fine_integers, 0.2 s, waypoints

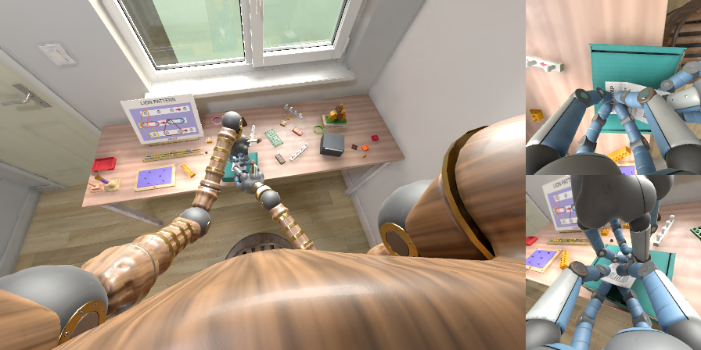R 543 7 865, 83 35 -44, -17 -58 -79, 24, tips 0 -21 179, 21 0 179, 0 23 179, -22 2 178. L 626 -5 843, 0 0 -100, -81 -59 0, 15, tips 0 18 179, 16 0 178, 0 -17 178, -18 0 179. Base. Camera 93 -14 1711, 42 -9 -90, -22 -98 0
54340,655,86522,-20605,7265,-10085,2380,0,-2060,17913,2109,-39,17870,-3,2281,17864,-2152,221,17785,62640,-452,84315,-28002,14166,-20,1532,0,1787,17875,1631,12,17832,-1,-1705,17837,-1767,-46,17897,0,0,0

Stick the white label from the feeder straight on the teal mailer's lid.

54256,745,86566,-20600,7252,-10065,2213,0,-2045,17921,2078,-35,17848,-3,2110,17909,-2716,-177,17946,62591,-443,83767,-28022,14172,41,2112,0,1868,17936,2108,-164,18108,245,-2163,18112,-1818,33,17894,1,3,0
